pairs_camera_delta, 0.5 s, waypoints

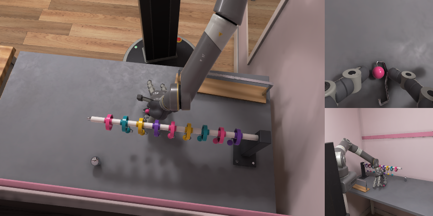R -58 11 1030, -42 17 89, 23 -93 29, 31, tips 0 -29 175, 30 119 162, 0 26 178, -30 124 157. Base. Camera 1784, 0 -38 -92

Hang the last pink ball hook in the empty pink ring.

position x=+0 y=+0 z=+0 grip=-15 thumb thumb_x=+0 thumb_y=+7 thumb_z=+1 index index_x=+0 index_y=+6 index_z=-6 middle middle_x=+0 middle_y=-9 middle_z=+0 ring ring_x=+0 ring_y=+0 ring_z=+0 | base forward=+0 left=+0 turn_left=+0.0
